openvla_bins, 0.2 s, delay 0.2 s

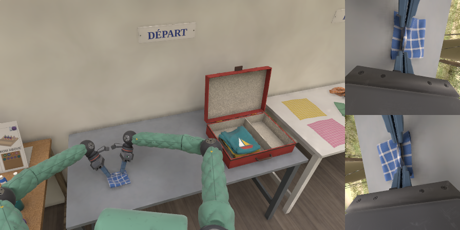R -308 339 1442, -25 97 5, -39 -15 91, 3. L -388 357 1418, 52 81 27, 20 19 -96, 2. Base. Camera 1192, 1 -78 -62

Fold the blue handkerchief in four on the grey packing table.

128 128 129 121 128 126 32 128 129 129 119 132 127 33 128 128 128
